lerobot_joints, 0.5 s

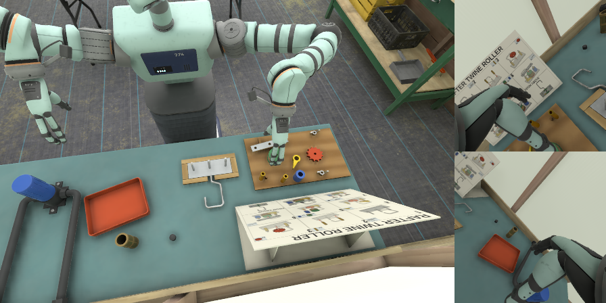R joints 141 99 -86 126 -114 101 -153, 449 -255 1096, 0 0 -100, 100 0 0, 81, tips 13 -10 103, 18 89 104, 3 90 105. L joints 87 91 -51 118 108 -87 80, 536 271 982, -5 -10 -99, -100 -1 5, 81, tips 13 10 103, 20 -89 104, 6 -90 105. Torso joints 137. Base. Camera 821 86 1545, -46 9 -88, 16 99 2
{"right_j1.pos": 141.3, "right_j2.pos": 98.9, "right_j3.pos": -86.5, "right_j4.pos": 126.2, "right_j5.pos": -113.6, "right_j6.pos": 100.9, "right_j7.pos": -153.3, "right_grip.pos": 100, "right_thumb_x.pos": 12.6, "right_thumb_y.pos": -10.3, "right_thumb_z.pos": 103.3, "right_index_x.pos": 17.8, "right_index_y.pos": 89.0, "right_index_z.pos": 104.3, "right_middle_x.pos": 3.4, "right_middle_y.pos": 89.6, "right_middle_z.pos": 105.3, "left_j1.pos": 86.9, "left_j2.pos": 90.7, "left_j3.pos": -51.1, "left_j4.pos": 117.7, "left_j5.pos": 107.9, "left_j6.pos": -87.3, "left_j7.pos": 80.5, "left_grip.pos": 100, "left_thumb_x.pos": 12.7, "left_thumb_y.pos": 10.4, "left_thumb_z.pos": 103.3, "left_index_x.pos": 19.8, "left_index_y.pos": -89.0, "left_index_z.pos": 104.3, "left_middle_x.pos": 5.6, "left_middle_y.pos": -89.5, "left_middle_z.pos": 105.2, "t1.pos": 136.6, "forward.pos": 0.0, "left.pos": 0.0, "turn_left.pos": 0.0}

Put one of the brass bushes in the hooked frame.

{"right_j1.pos": 141.5, "right_j2.pos": 98.9, "right_j3.pos": -86.5, "right_j4.pos": 126.2, "right_j5.pos": -113.6, "right_j6.pos": 101.0, "right_j7.pos": -153.3, "right_grip.pos": 100, "right_thumb_x.pos": 12.6, "right_thumb_y.pos": -10.3, "right_thumb_z.pos": 103.3, "right_index_x.pos": 17.8, "right_index_y.pos": 89.0, "right_index_z.pos": 104.3, "right_middle_x.pos": 3.4, "right_middle_y.pos": 89.6, "right_middle_z.pos": 105.3, "left_j1.pos": 107.0, "left_j2.pos": 90.1, "left_j3.pos": -76.9, "left_j4.pos": 118.9, "left_j5.pos": 101.0, "left_j6.pos": -79.7, "left_j7.pos": 81.9, "left_grip.pos": 100, "left_thumb_x.pos": 12.7, "left_thumb_y.pos": 10.3, "left_thumb_z.pos": 103.3, "left_index_x.pos": 19.8, "left_index_y.pos": -89.0, "left_index_z.pos": 104.3, "left_middle_x.pos": 5.7, "left_middle_y.pos": -89.5, "left_middle_z.pos": 105.3, "t1.pos": 136.4, "forward.pos": 0.1, "left.pos": 0.0, "turn_left.pos": 0.0}
